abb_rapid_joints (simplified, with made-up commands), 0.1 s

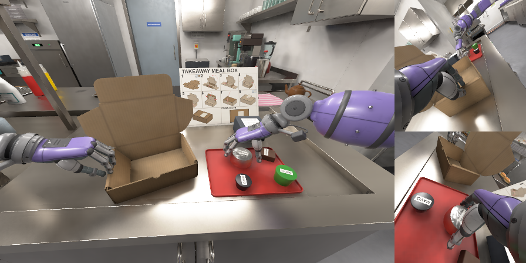R joints 133 76 -107 108 111 -52 -34, 480 -265 931, 0 0 -100, 53 85 0, 96, tips 15 -10 124, 21 104 125, 4 104 125, -13 105 122. L joints 93 66 -58 103 127 -62 -58, 480 165 981, 6 -36 -93, -12 92 -37, 8, tips 15 -36 124, 21 -58 125, 4 -58 124, -12 -58 122. Torso joints 376. Base. Head -14 34. Camera 187 -22 1274, 80 -20 -56, -25 -97 0
T_ROB_R: MoveAbsJ [132.6,75.5,-106.7,108.0,110.8,-52.2,-33.5], v10, fine, tool0;
T_ROB_R: g_MoveTo 96.0;
T_ROB_R: Set_thumb [14.8,-10.3,123.6];
T_ROB_R: Set_index [21.2,104.2,124.8];
T_ROB_R: Set_middle [3.5,104.2,125.3];
T_ROB_R: Set_ring [-12.7,105.0,121.7];
T_ROB_L: MoveAbsJ [93.0,65.5,-57.8,102.6,127.4,-61.8,-58.0], v10, fine, tool0;
T_ROB_L: g_MoveTo 7.7;
T_ROB_L: Set_thumb [15.0,-35.5,124.3];
T_ROB_L: Set_index [21.4,-58.2,125.4];
T_ROB_L: Set_middle [3.9,-58.2,123.9];
T_ROB_L: Set_ring [-12.5,-58.0,121.6];
Set_torso [376.4];
Set_base [0.0,0.0,0.0];
Set_head [-14.3,34.3];

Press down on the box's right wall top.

T_ROB_R: MoveAbsJ [132.6,75.4,-106.7,107.7,110.9,-52.2,-33.6], v20, fine, tool0;
T_ROB_R: g_MoveTo 87.7;
T_ROB_R: Set_thumb [14.8,-3.3,124.6];
T_ROB_R: Set_index [21.2,99.2,125.8];
T_ROB_R: Set_middle [3.5,99.2,125.3];
T_ROB_R: Set_ring [-12.7,100.0,121.7];
T_ROB_L: MoveAbsJ [92.6,65.2,-58.4,102.1,126.7,-61.9,-58.2], v60, fine, tool0;
T_ROB_L: g_MoveTo 7.4;
T_ROB_L: Set_thumb [15.2,-35.7,124.3];
T_ROB_L: Set_index [21.5,-58.2,125.4];
T_ROB_L: Set_middle [3.8,-57.8,125.9];
T_ROB_L: Set_ring [-12.5,-58.1,121.6];
